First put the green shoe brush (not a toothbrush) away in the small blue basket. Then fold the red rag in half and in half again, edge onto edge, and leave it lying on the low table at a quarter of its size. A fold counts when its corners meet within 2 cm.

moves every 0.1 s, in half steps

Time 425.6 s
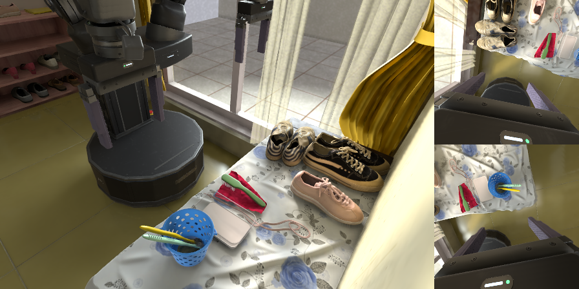C538 R457576354500600500435500424110e404480415 L524570448500600500435500424110e491472520

R500498502500500500460 L500498502
R514518514493500493460
R537550531485500484460
R551566541481500479500
R555570542478500475500
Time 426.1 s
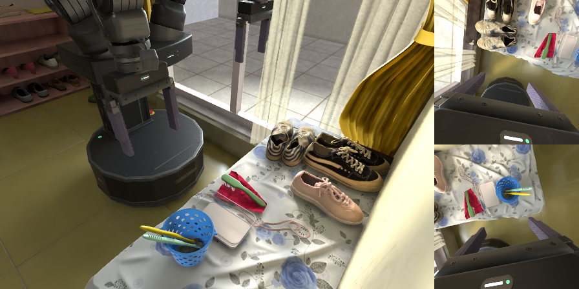C538 R465587361512599489434500424110e403478418 L524570448500600500435500424110e491472520

R555570542476500473500
R555570542476500475500
R555570544478500475500
R553568544480500475460
R554568546480500475460
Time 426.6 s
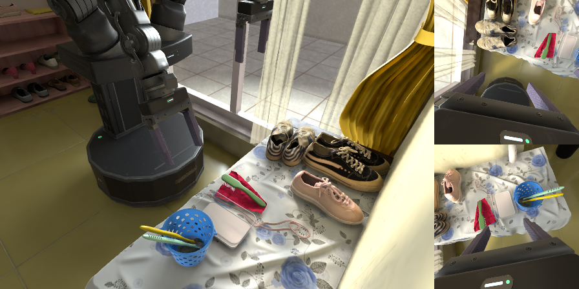C538 R480607373534589471434501425082e415477423 L524570448500600500435500424110e491472520

R556568546478500475500e664540592
R555562540476500475500e657568597
R552562534474500476500e638590592
R553564538476500475500e618608585
R553564538476500475500e597620580
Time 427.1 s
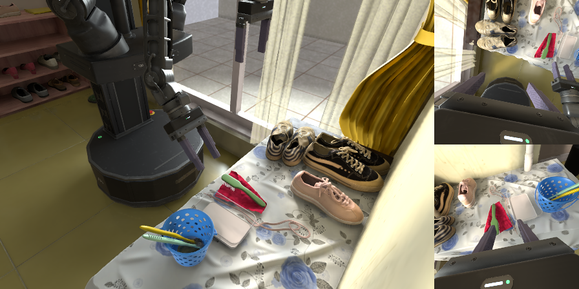C538 R495626385553571455435501424056e453497448 L524570448500600500435500424110e491472520

R553566540476500475500e576628575
R553568542476500475500e555626564
R540552534481500481500
R515524518
R503506506497500496500
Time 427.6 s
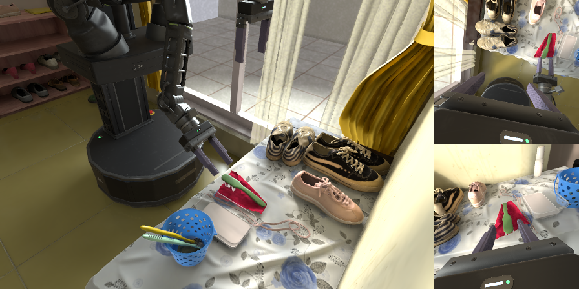C538 R505638393563555445435500424056e465522462 L524570449500600500435500424110e491472520

hold
L498500500
R505506495495500497500
R514520488488500488500
R518528483485500484500
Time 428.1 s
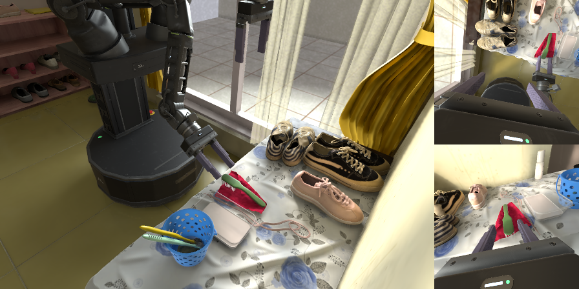C538 R507642391566547442435500424056e466529462 L524570449500600500435500424110e491472520

R518526483488500486500
R518520485490500487500
R516514485493500491500
R511508490495500495500
R505502495
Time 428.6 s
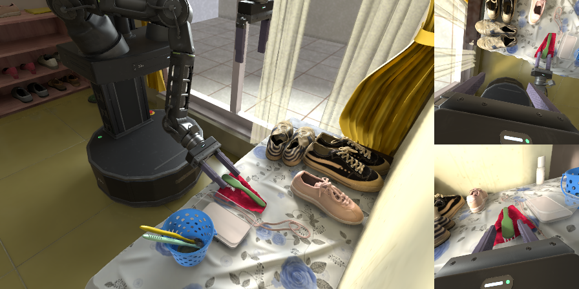C538 R511646388570537439435500424056e466542460 L524570449500600500435500424110e491472520

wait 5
R498496500
hold
hold
hold
R498498502500500500460
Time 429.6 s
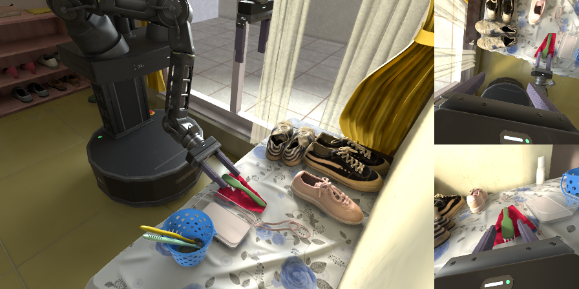C538 R511646387570537439435500424056e466542460 L524570449500600500435500424110e491472520

R498498502500500500460
R500498500500500500460
hold
R498500500500500500460
R498500500500500500460
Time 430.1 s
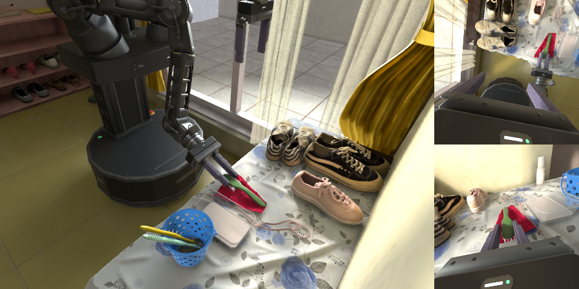C538 R511646387570537439435500424029e466542460 L524570449500600500435500424110e491472520

R498498500500500500467
hold
R500498500
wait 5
R498470500 L498498500500500500460
R495442497502498502500e502444510 L498498500500500500460e502500498
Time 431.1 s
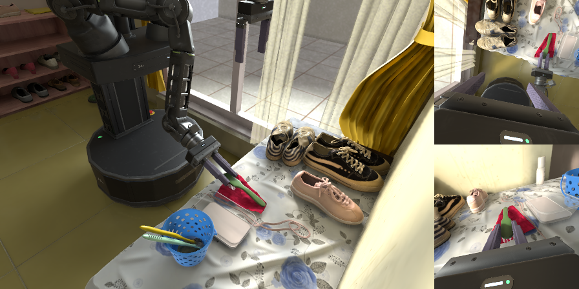C538 R511644387570537439435500424028e466540460 L524570448500600500435500424110e491472520

R488430486509496509500 L498498500500500500460
R476432473515496518500
R467436467518494526500 L498498500500500500460
R462436463520492527500 L498498502500500500460
R457436460523492529500 L498498500500500498460
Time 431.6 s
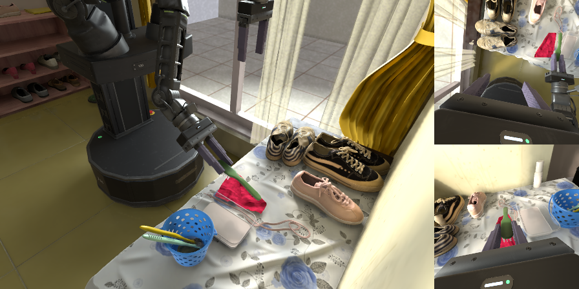C538 R505626381565557449439499421028e462512454 L524570449500600500435500424081e491472520

R457436460523492529500 L498498500500500498460
R458438462523490529500 L498498500500500500460
R460444464520490527500e396410417 L500500500500500500460
R471460470513492520500 L497510492498504500465
R481476479506492513500 L496520486496510499500
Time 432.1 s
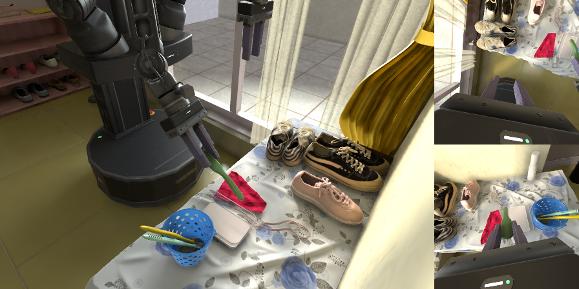C538 R495611371551579467446499416028e439486434 L524571448500600500434500425036e492472520

R488486488504492510500 L496524484496512499500
R490486487503494508500 L493522483496510499500
R490486489503494506500e447494460 L495522483496510499500
R488484488503494506500e457496468 L495522483498512498500
R487484482504490510500e493498497 L494532475496516499500
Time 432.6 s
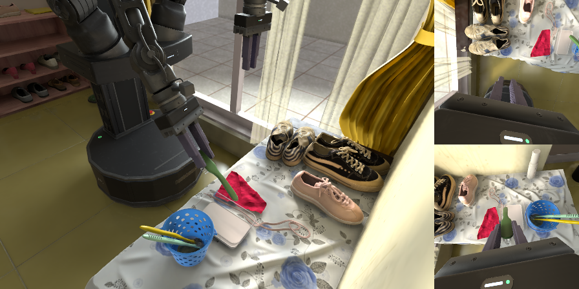C538 R492607367547584472451498413028e425483424 L523578442501600497426499433019e493474516

R482484476504484514500 L491548465494520499500
R474486476505480517500 L492558459491524497500
R471482470503476520500 L488564451489530496500
R470482466503472522500 L485570446489532496500
R470486464503470522500 L485574444490534498500
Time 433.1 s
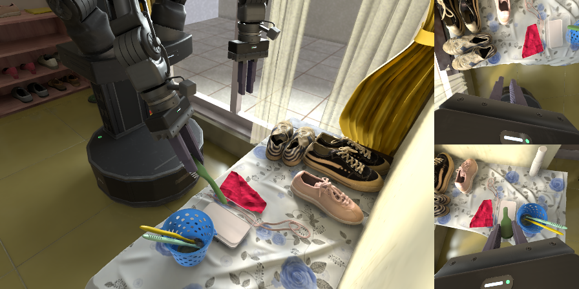C538 R485603359537592484471495404028e434486429 L520595430502599489411496454019e497483506

R470488462501470522500 L485576444488534498500
R468486462501470520500 L487576443487534496500
R470486464503470520500 L485574442487534496500
R470486462503470520500 L485574444487534496500
R470486462501470520500 L487574443487534496500
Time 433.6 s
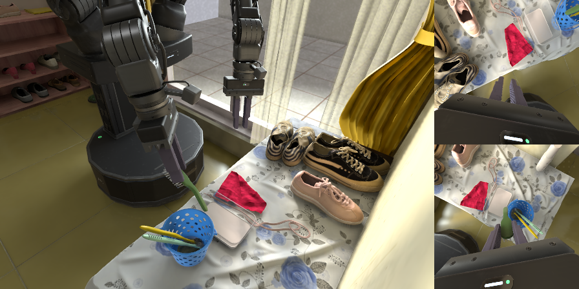C538 R477600348520598495501494400028e438495423 L517616414499598479401496486019e502499494

R470484462501470520500 L485574444489534496500
R470484462503470520500 L485574444489534496500
R470486462503470520500e505558465 L485574442488534498500
R472486466501472520500 L488570447488532498500
R485492480500482512500 L493542469491518497500
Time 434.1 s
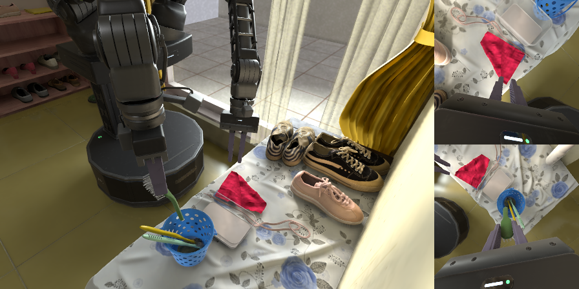C538 R469596337502600500531499405028e439508414 L513637398493596471402499518019e505522485

hold
R498496502 L500496500
L500498502
R502502502 L500498502500500500500
R507528503
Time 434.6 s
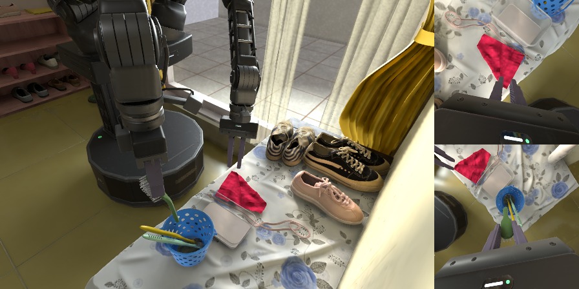C538 R469596336500600500533500406028e438509413 L513639397494595470402500520019e505524485

R513554504
R515566506
R515566504
R513560504
R511550504
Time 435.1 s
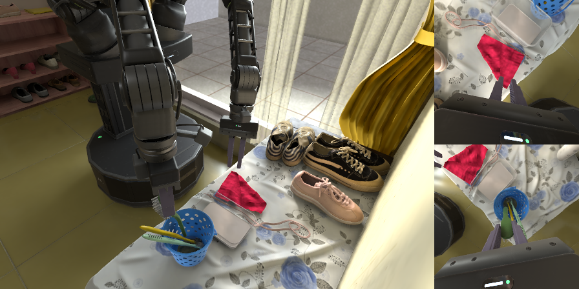C538 R472613336500600500533500406028e441520411 L513639397494595470402500520019e505524485

R509540505
R507528505
R503514504
hold
hold
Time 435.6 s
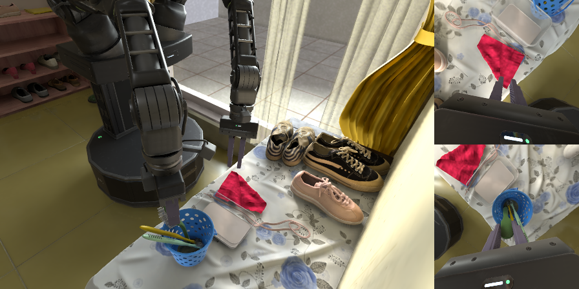C538 R474620337500600500533500406028e442524411 L513639397494595470402500520019e505524485

hold
hold
hold
R501496504
hold
hold
hold
R498498502500500500518
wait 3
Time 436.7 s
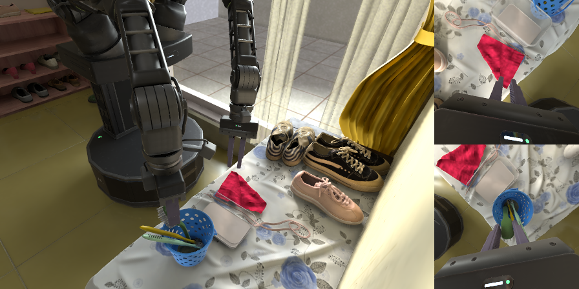C538 R474620337500600500533500406036e442524411 L513639397494595470402500520019e505524485

hold
hold
hold
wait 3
R500464502
R503432504
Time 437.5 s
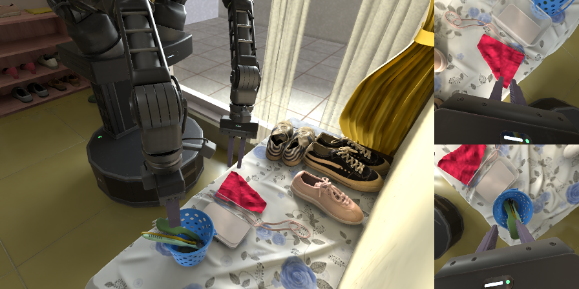C538 R474618337500600500533500406046e442522411 L513639397494595470402500520019e505524485

R511436519502494498500
R524460537503488495500
R542490560505478493500e510464527
R557512580507470491500
R562524586508468489500
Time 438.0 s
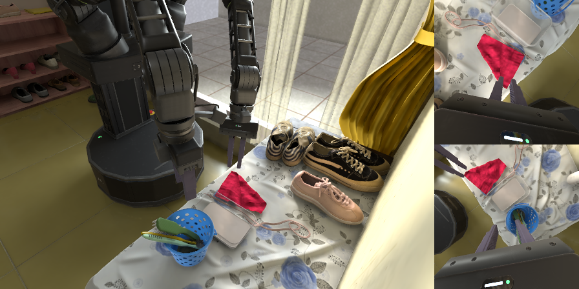C538 R483610350505600504548501412046e444511418 L513639397494595470402500520019e505524485

R562528586508470489500
R557540578507472491500
R551552571505476491500
R542568560505480491500
R537580555503484493500 L498498500
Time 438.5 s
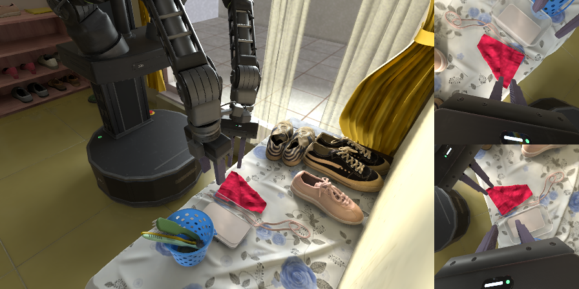C538 R497624370512598512568501427046e449513423 L513639397494595470402500520019e505524485

R534586549503486493500
R531580544503488495500
R516550526502494498500
R505514509500498498500
hold
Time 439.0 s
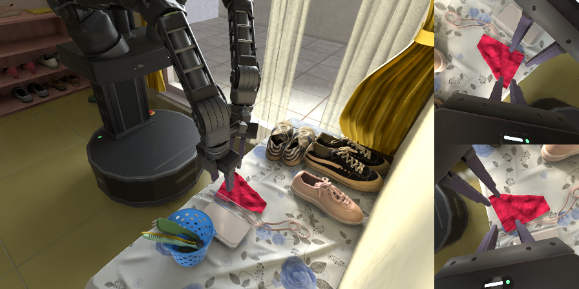C538 R503640379514598516574500433046e453524424 L513639396494595470402500520019e505524484

hold
R498512500500500500472 L498526502
R498528500e496526488 L499550504
R498532500 L499548504
R498526502 L498530502
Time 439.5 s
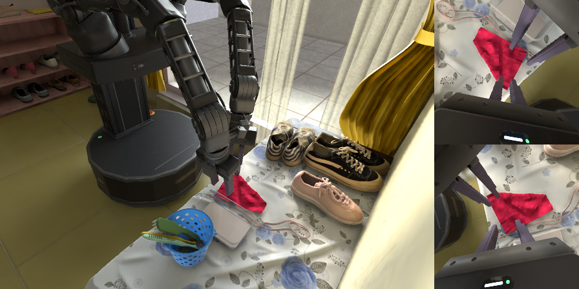C538 R503645379514598516574501433046e452528422 L512647397493595470402500520019e505530483

R500520502 L500522502
R498518502 L500518502
R498516500 L500508502
R500514500
L498506502
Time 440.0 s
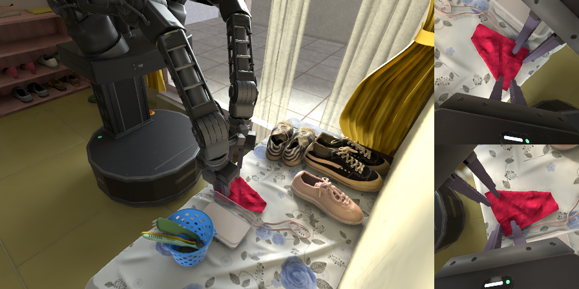C538 R503650379514598516574500433020e452532422 L513650397494595470402500520019e504532483

hold
R498502502
hold
R498502502500500500497 L498506502500500500497
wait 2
R498502502500498500497
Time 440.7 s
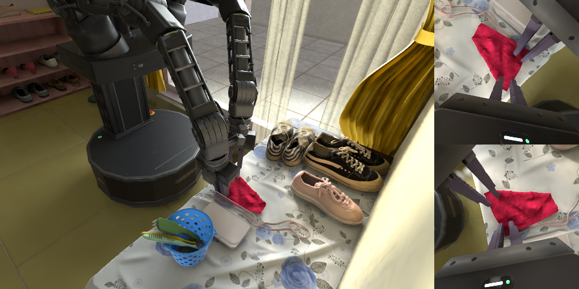C538 R504650379514598515574500433015e452532422 L513650397494595469402501520016e504532483

L499506504500502502497
R498502502500500500497
L497506505500500500497
R498502502500500500497
L497506505502500502497
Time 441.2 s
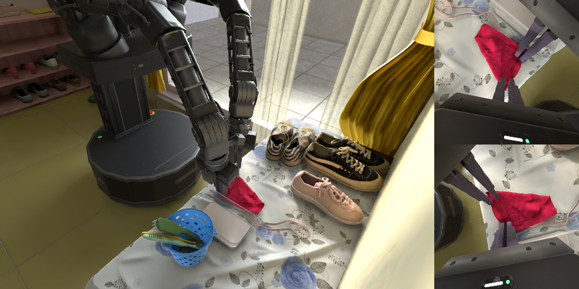C538 R504650379514598515575499434003e452532422 L513650397494595469402501520011e504532483

R496502503500500500497 L497506505502500502500
L497506505500500500497
R498502502
R498502502500500502508
L495506505502500502500
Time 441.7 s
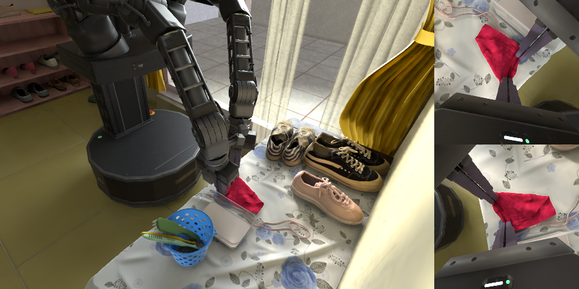C538 R504650379514598515575500434002e452532422 L513650397494595469402501520002e504532483

hold
L496506503502500502508
hold
hold
hold
hold
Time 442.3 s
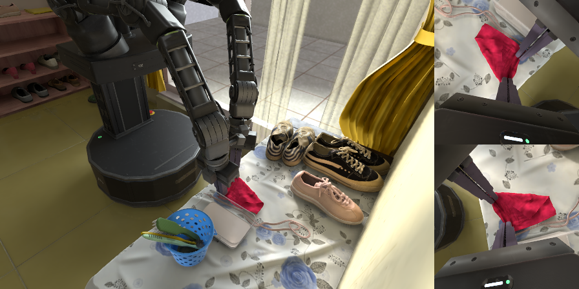C538 R504650379514598515575500434002e452532422 L513650397494595470402500520002e504533483

R497466507499506496500 L499470506498506498500
R496430513497512494500 L500434510497512494500
R493416519497514494500 L498418514497514494500
R484426527497512496500 L491426522497514496500
R471438537498512498500e484416525 L479440532498512498500
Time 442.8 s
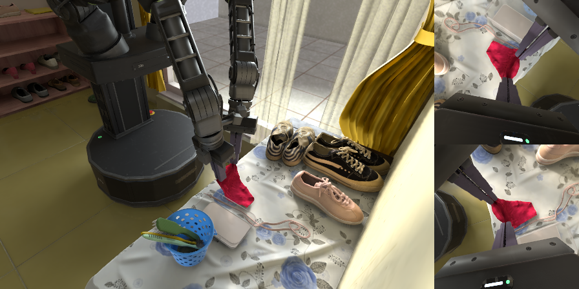C538 R502635383520597512568495427002e451512427 L512635400495595468405504529002e506518487

R461450549500512500500 L468450543500512498500
R452460558500512500500 L459458551500514500500
R447464563500512500500 L454464556500514500500
R445466565502512502500 L453468560500512500500
R449470561502512502500 L456468555502512502500
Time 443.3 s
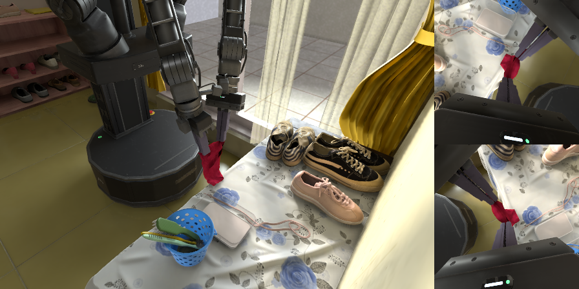C538 R488624398522597509559494419002e443491435 L501624413492594468409506540002e505500496

R467482537 L473482535
R488494512500502502500
L498500500500500500500
hold
hold
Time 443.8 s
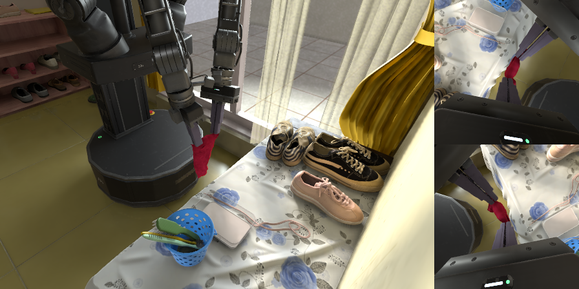C538 R484621403521597508556495417002e441486438 L497622418490595469410505543002e505497498

hold
hold
R500500500
hold
R500500500
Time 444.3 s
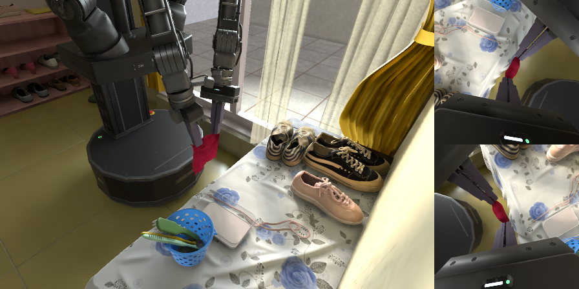C538 R484622403521597508556495417002e441487438 L497622418490595469410505543002e505497498

hold
hold
hold
hold
hold
